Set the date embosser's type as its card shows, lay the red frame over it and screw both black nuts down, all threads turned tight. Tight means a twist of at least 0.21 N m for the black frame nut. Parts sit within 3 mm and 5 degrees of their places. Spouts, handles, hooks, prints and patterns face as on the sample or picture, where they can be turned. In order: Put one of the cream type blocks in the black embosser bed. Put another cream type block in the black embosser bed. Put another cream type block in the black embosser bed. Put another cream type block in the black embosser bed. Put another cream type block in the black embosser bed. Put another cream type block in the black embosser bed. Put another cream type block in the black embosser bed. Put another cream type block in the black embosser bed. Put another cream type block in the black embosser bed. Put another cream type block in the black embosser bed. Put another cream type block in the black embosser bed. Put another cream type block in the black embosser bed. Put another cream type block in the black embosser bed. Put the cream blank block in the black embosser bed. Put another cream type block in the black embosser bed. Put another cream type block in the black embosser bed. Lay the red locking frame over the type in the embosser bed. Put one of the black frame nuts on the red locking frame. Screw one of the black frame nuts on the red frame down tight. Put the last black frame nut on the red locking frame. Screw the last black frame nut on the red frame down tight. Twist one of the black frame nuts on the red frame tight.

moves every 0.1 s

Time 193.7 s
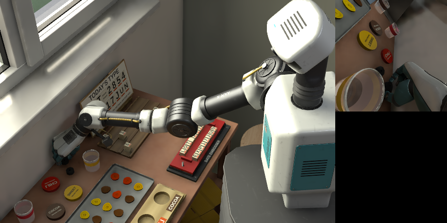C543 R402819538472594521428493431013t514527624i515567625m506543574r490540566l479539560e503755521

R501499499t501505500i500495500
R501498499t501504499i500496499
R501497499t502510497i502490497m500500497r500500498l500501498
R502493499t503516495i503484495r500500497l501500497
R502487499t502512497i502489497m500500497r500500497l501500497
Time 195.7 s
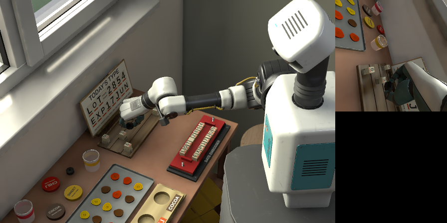C543 R458804566485593532403492478011t514529624i515564625m506545563r490542556l478542551e567763557

R512499505t501511497i502490497r500501499
R504499501500501499500t501507498i501494498
Rr500501500
Rm500500501
Rl500500501
hold
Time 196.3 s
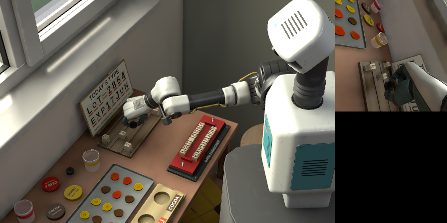C543 R460804567487594533402493480011t514529624i515565625m506545563r490543556l478542551e570760560

R500495500
R500488500e500490500
R500479499e501484497
R500472499500500501500e501479496
R501474499e501478497
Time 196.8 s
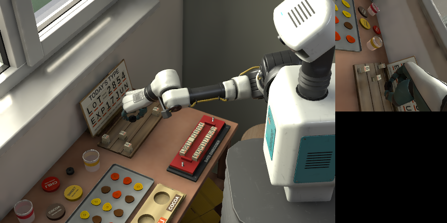C543 R460795567486594533402492480011t514529624i515565625m506545563r490543556l478542551e570754560

R501476499e500479497
R501482499e499484494
R500491499500500499500e499491495
hold
hold
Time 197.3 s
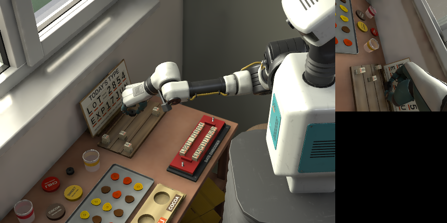C543 R460790567487594532402493480011t514529624i515565625m506545563r490543556l478542551e570748557

hold
hold
hold
B499501497
B497505486
B494512469
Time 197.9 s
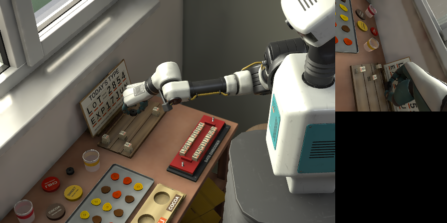C543 R462790569487594532402493482011t514529624i515565625m506545563r490543556l478542551e572748557

B491519452
B488524440
B487527433
B487527433
B488524439
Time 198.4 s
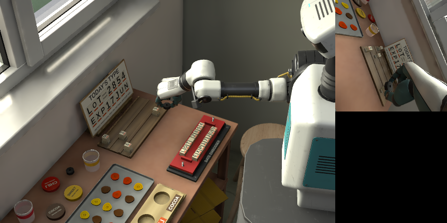C543 R494790576494594535400493502011t514529624i515565625m506545563r490543556l478542551e599748543

B491519452
B494512468
B498505485
hold
hold
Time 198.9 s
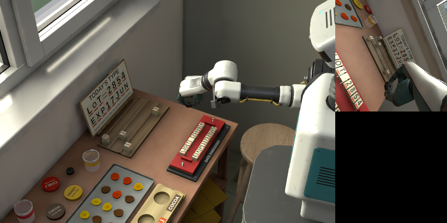C543 R510790578498594535401493513011t514529624i515565625m506545563r490543556l478542551e610748534

hold
hold
hold
R502498499t500506499
R505499500
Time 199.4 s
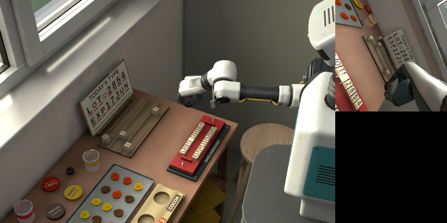C543 R510790578498594535401493513011t514529624i515565625m506545563r490543556l478542551e610747534

R513499502
R521499502
R531501503500501500500
R536505503
R535514502
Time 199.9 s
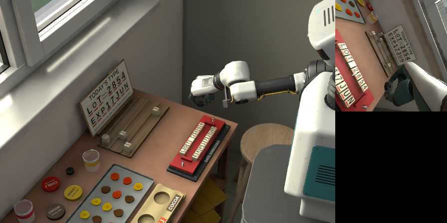C543 R522791580498594535401493514012t514528624i515565625m506545563r490543556l478542551e623730544

R532524502
R525530502
R516529501
R508522500
R503513500
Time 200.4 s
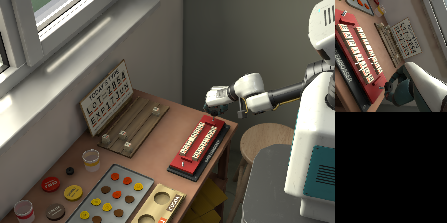C543 R533804581498594535401493514012t514528624i515565625m506545563r490543556l478542551e629731539

hold
R499500499
hold
hold
hold
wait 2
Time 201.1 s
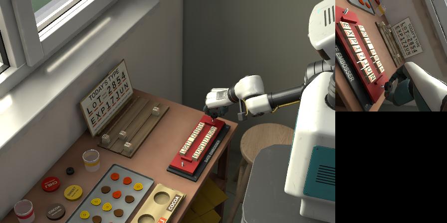C543 R533806581498594535401493514012t514528624i515565625m506545563r490543556l478542551e629733538

R498498500
hold
hold
hold
R500500500500500499500
R499502501500500498500t500508498i501494499
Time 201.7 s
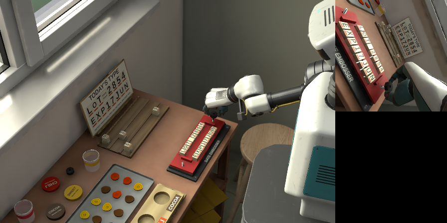C543 R533806581499594535401493514012t514528624i515565625m506545563r490543556l478542551e628734538

hold
R499501500
R500502499
R500503499
hold
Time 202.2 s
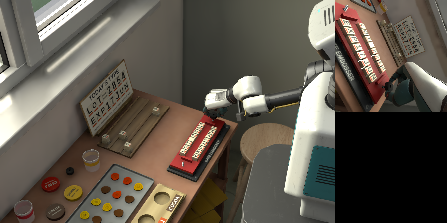C543 R533808582500594535401495514011t513529624i515566625m506545563r490543556l478542551e627736536

hold
hold
R500502499
R500505498
R500506498t502506498i501492498
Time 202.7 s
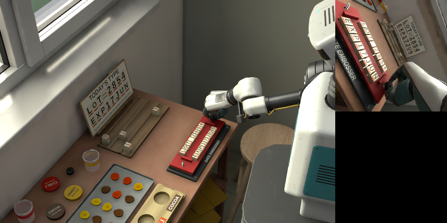C543 R533810582500594535401495514011t513529624i515566625m506545563r490543556l478542551e627738535

R499503499500501500500
R498501500500508500500
R498500499500518500500t502508498
R498499499500531500500
R498499500500542500500t502510498i501491498l501500500
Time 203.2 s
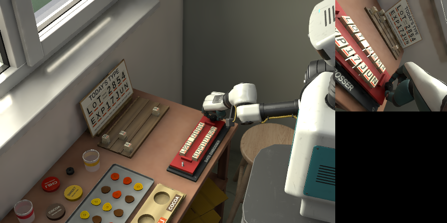C543 R533811582510594533410494543011t514529624i515565625m506545564r490543556l478542551e624746528

R497499500500548500500t502511497i501489497m500500499
R497499500501547499500t503513497i502487497
R498499500501538499500t502514496i502485496
R498499500500528499500t503516496i503484495
R499499500500515500500l500500499
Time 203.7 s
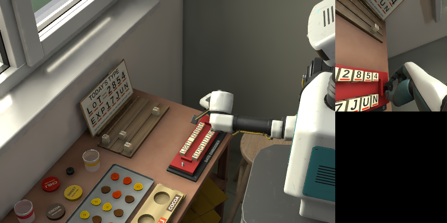C543 R533811582528594520455495589010t513529624i515565625m507545563r490543556l478542551e603762515

hold
hold
Rt503512497i501488497
R500498499t501504499i500496499
Rt500499500i500501500
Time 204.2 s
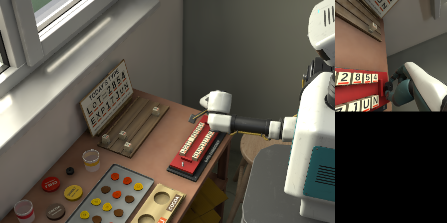C543 R533811582528594520456494590011t513529624i515566625m507545563r490543556l478542551e602763514

R500497499t500497500i501503500
R501495499498497502500t500495500i500504500
R501493500496493505500t501493500i500506500m500499505r500498503l500499501
R503491501492486510500t501495500i499504500m500499506r500497504l501498505
R503492501488480514500t501498500m500500506r500500505l501498504
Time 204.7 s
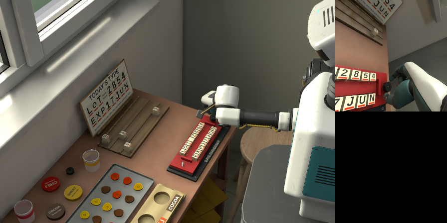C543 R533809582517597515445497584021t514522624i515572625m507544568r490541559l478540554e609758520

R504493501485478515500m500500506r500500503l501499506
R502494500485480513500t501500500m500500505r500500502
R500495499490487508500m500500504r500500502l500499504
R499496499495494504500r500500502l500500502
Rr500500502
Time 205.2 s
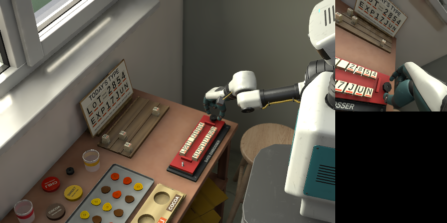C543 R533807582500600500427500568021t515522624i515572625m507544574r490541563l478539559e624737538

R499499499500500500500r500500502l501500501
hold
R500499500
Rr500499501
R497499501
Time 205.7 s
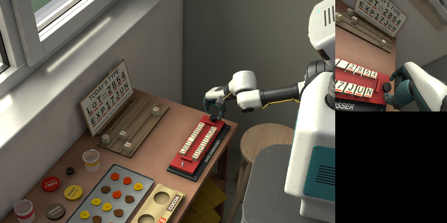C543 R533807582500600500427500569021t515522624i515572625m507544574r490541565l479539560e624737538

R480500504
R464500508
R469504508
R485506508
R501507509t500503500
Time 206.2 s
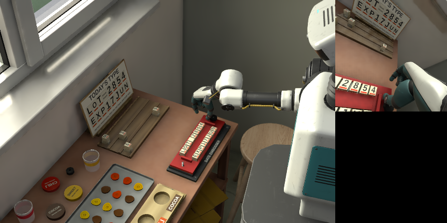C543 R523810586500600500427500569022t515521624i515572625m507544574r490540566l479539560e612749532

R507502511
R514500511
R519499509t497498500
R521500501
R520501492t494491501
